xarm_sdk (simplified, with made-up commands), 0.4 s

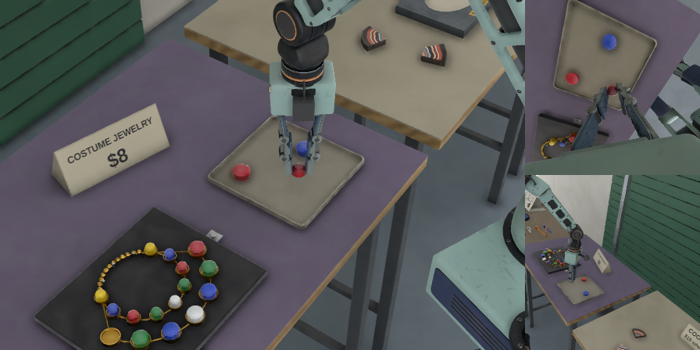R 416 165 74, 0 0 -100, -50 -87 0, 22. Base. Camera -402 746 1041, 60 -38 -71, -53 -85 0
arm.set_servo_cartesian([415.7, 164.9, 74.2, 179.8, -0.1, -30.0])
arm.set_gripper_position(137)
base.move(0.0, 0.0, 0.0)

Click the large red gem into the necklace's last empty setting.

arm.set_servo_cartesian([390.8, 258.2, 88.0, 179.9, 0.0, -30.0])
arm.set_gripper_position(0)
